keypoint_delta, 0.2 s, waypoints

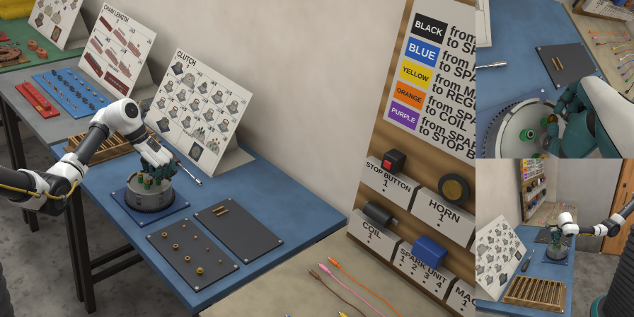R -168 900 1188, -6 100 1, 96 7 -28, 6, tips 17 32 106, 18 62 108, 7 44 74, -10 41 64, -22 39 58. Base. Camera 1852, 4 57 82, 100 -7 0

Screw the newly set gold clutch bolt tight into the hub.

R501500504504500481496499503t500500500i500500500m500500501r500500502l501500502 B500500500
